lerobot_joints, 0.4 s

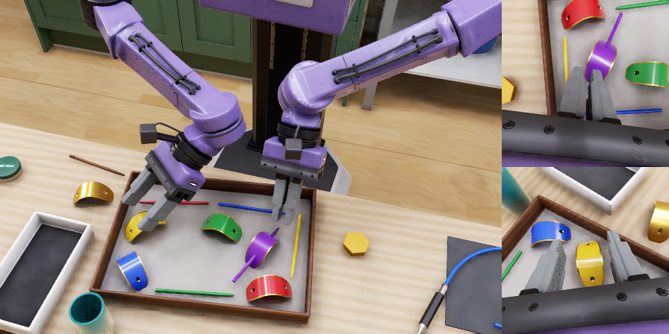R joints 85 4 82 70 1 115 68, 649 -43 65, 62 -46 -63, -60 -80 0, 53. L joints 116 45 54 114 42 68 59, 574 188 71, 59 5 -81, -2 -100 -7, 10. Torso joints 648. Camera 1045 309 768, -60 -23 -77, -35 94 0
{"right_j1.pos": 85.1, "right_j2.pos": 3.8, "right_j3.pos": 81.5, "right_j4.pos": 69.6, "right_j5.pos": 0.9, "right_j6.pos": 114.7, "right_j7.pos": 67.9, "right_grip.pos": 56, "left_j1.pos": 115.7, "left_j2.pos": 45.3, "left_j3.pos": 53.6, "left_j4.pos": 114.2, "left_j5.pos": 42.0, "left_j6.pos": 67.9, "left_j7.pos": 59.1, "left_grip.pos": 11, "t1.pos": 648.4}

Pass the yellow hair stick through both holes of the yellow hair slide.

{"right_j1.pos": 85.0, "right_j2.pos": 3.8, "right_j3.pos": 81.6, "right_j4.pos": 69.6, "right_j5.pos": 1.0, "right_j6.pos": 114.7, "right_j7.pos": 67.9, "right_grip.pos": 56, "left_j1.pos": 117.5, "left_j2.pos": 42.1, "left_j3.pos": 53.4, "left_j4.pos": 112.2, "left_j5.pos": 51.8, "left_j6.pos": 79.4, "left_j7.pos": 57.7, "left_grip.pos": 11, "t1.pos": 648.4}
